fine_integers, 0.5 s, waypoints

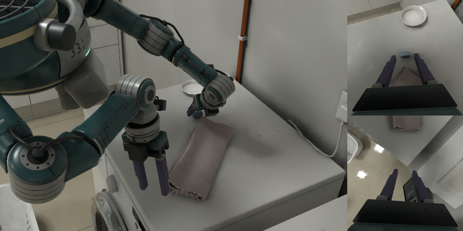R 323 -80 146, 13 0 -99, 98 -15 13, 41. L 304 364 39, -36 55 -75, 84 55 0, 52. Camera 551 -658 772, -25 77 -58, 95 31 1
32308,-7996,14602,23105,19927,1563,4051,30407,36394,3863,-11753,-21790,-4389,5202

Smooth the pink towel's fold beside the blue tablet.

32392,-7992,14536,23101,19926,1567,4051,29587,37600,2063,-11767,-21813,-4407,5202
